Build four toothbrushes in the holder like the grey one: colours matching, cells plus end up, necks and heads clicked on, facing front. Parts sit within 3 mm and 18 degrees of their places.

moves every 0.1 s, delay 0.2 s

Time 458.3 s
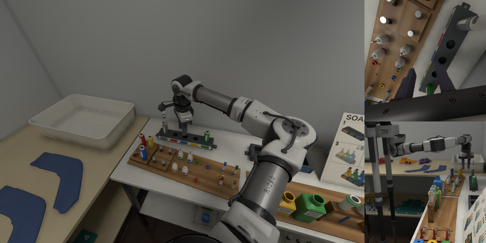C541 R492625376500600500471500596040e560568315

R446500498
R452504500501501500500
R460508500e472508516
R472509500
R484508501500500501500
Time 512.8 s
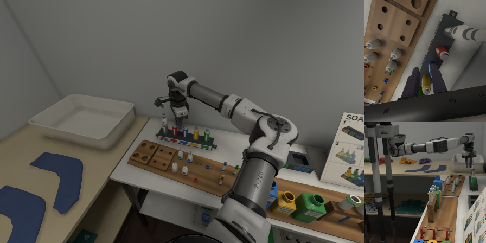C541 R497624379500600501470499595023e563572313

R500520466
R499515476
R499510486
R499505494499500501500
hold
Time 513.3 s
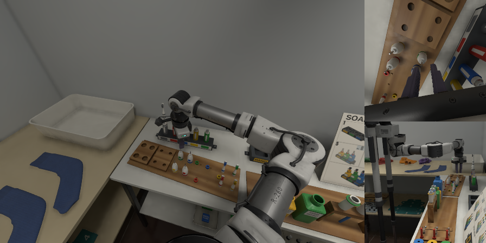C541 R498634362501600501474499597023e571577306

hold
hold
R501505501
R502511501
R501517501
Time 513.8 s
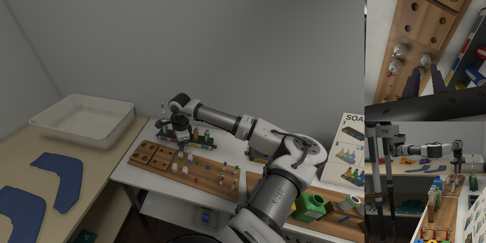C541 R498635361500600500474500597023e571577305

R500518501
R500515500
R500509500
R500504500
hold
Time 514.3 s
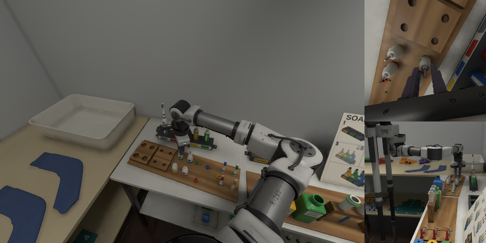C541 R498643362500600500474500597023e571581305

hold
R501500500500500500478
hold
R500500500
hold
hold
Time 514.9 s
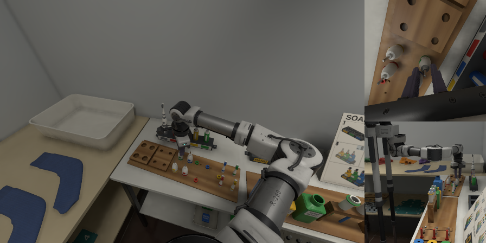C541 R498643362500600500474500597020e571581305

hold
hold
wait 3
R500492500
R501483501
R507473505
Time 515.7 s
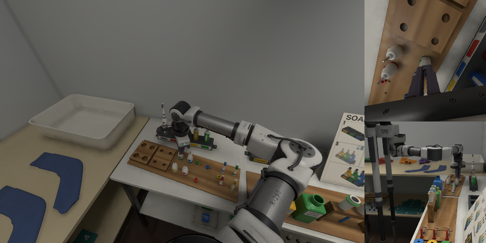C541 R498642362500600500474500597007e571581305

R513466509
R521460514
R526458518500499499500
R528458520500497499500
R528461520
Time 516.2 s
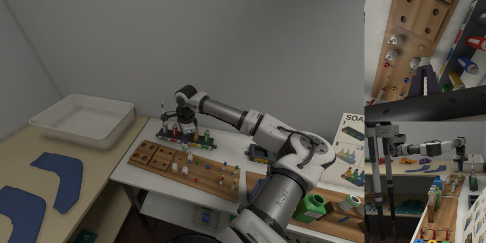C541 R508622368500600500473500596007e572571303

R534470523500496500500
R539481527501496500500
R539495527501496500500
R534505523
R524510516500499499500
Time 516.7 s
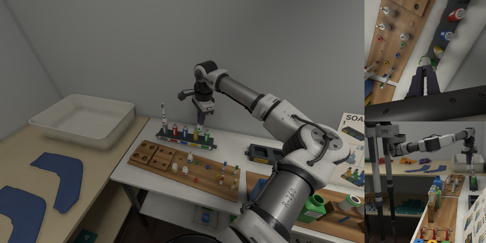C541 R524611379499600500467500594007e572566302

R514508510
R506505504
hold
hold
hold
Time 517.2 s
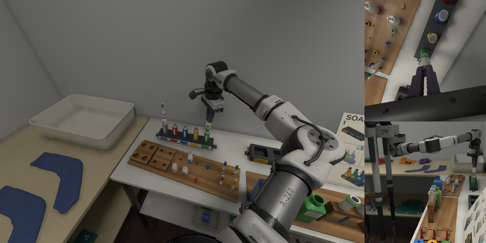C541 R531615384500600500466500594007e572568303

R500505500
R500510500
R500513500
R500512500
R500511500
R500510500
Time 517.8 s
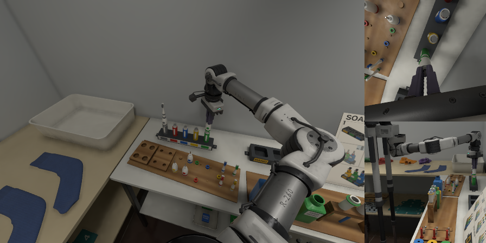C541 R531619384500600500466500594007e572570303

R500510500
R500510500
R500513500
R500515500
R500516500
